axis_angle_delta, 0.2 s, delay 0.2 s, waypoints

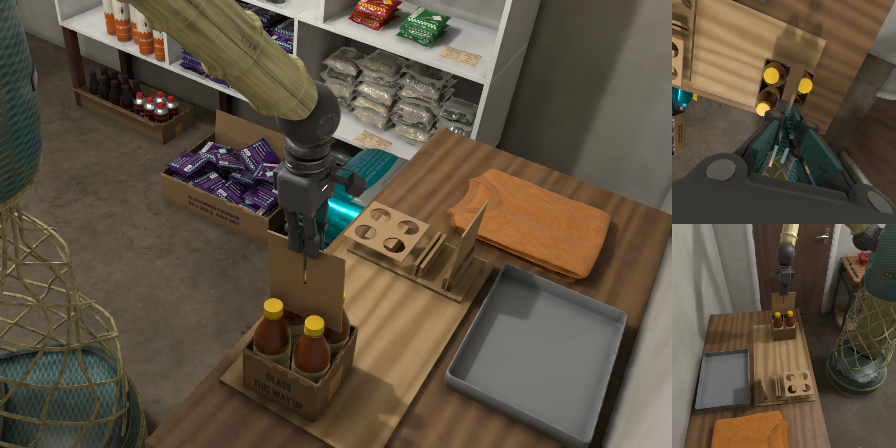R 599 -438 347, 4 -3 -100, -70 -72 0, 3. Camera 378 -1167 1051, 26 71 -66, 96 -27 9

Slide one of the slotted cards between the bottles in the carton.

position: 0.0 0.0 -1.0; rotation: 0.45 0.47 0.76 0.1; gripper: 0.0
